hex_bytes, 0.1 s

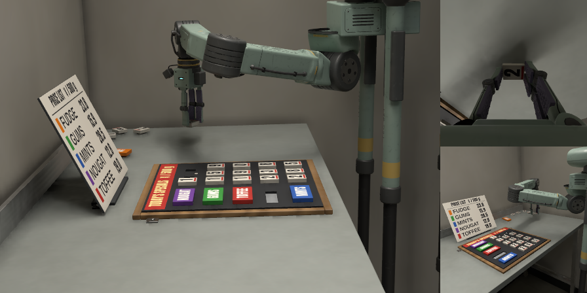R -100 411 2088, -1 100 0, 51 0 86, 41. Base. Camera 485, -1 23 97, 100 4 0

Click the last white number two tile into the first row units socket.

7336F27FE8038028CEB9A800800800
